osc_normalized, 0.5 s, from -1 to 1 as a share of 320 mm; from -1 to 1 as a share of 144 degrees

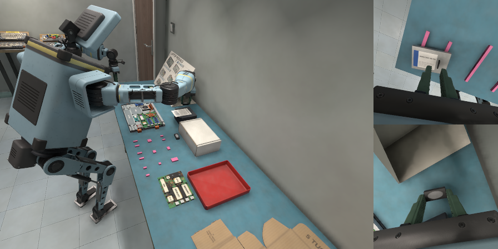R 639 -385 65, 11 9 -99, 70 -72 1, 44. L 533 246 70, 0 0 -100, -34 -94 0, 19. Base. Camera -373 -1015 713, 70 42 -58, 56 -82 9

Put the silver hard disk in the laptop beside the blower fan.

[-0.306, 0.220, 0.044, -0.015, 0.007, 0.213, 0.38, 0.000, 0.000, 0.000, 0.000, 0.000, 0.000, 0.65, 0.000, 0.000, 0.000]
